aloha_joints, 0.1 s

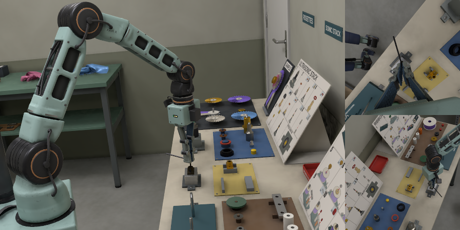R joints -29 26 -7 102 4 52 72, 475 188 79, 0 0 -100, 79 61 0, 3. Torso joints 273. Base. Camera 131 -1048 646, 23 92 -31, 96 -27 -10
[-0.498, 0.461, -0.123, 1.787, 0.067, 0.900, 1.263, 0.02, 0.273, 0.000, 0.000, 0.000]

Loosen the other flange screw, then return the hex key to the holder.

[-0.413, 0.461, -0.019, 1.787, 0.008, 0.904, 0.836, 0.00, 0.273, 0.000, 0.000, 0.000]
